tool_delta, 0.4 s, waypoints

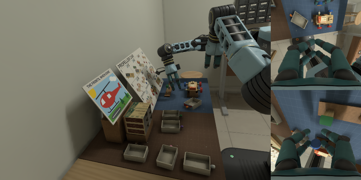R 185 389 825, 18 91 -38, 24 34 91, 26, tips 19 -21 131, 19 21 131, -19 21 131, -19 -21 131. L 308 232 677, 8 90 43, 35 -43 83, 0, tips 18 5 130, 19 -9 130, -19 -7 130, -19 7 130. Base. Camera 450, -6 41 91, 99 14 0

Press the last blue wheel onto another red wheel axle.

R499521521503494506501t500501499i500499500m500494498r500506499 L476525643492493495500t500498499i500504498m500504499r500497499 B500500500
